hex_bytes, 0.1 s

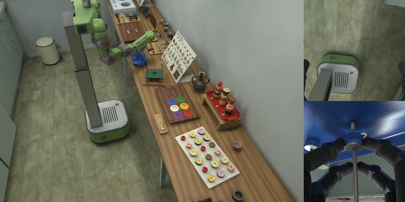R -150 1236 1892, -55 82 16, -29 0 -96, 19, tips 18 -17 147, 18 18 147, -18 8 144, -18 -8 144. L -630 1208 2402, 0 100 0, 92 0 38, 126, tips 18 74 147, 18 -74 147, -18 -74 147, -18 74 147. Base. Camera 2141, 0 71 70, 100 0 0

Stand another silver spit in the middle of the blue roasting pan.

8237F0825800800800F7A800800800800800800800800800800800800800800800800800800000800800800800800800800800800800800800800800800
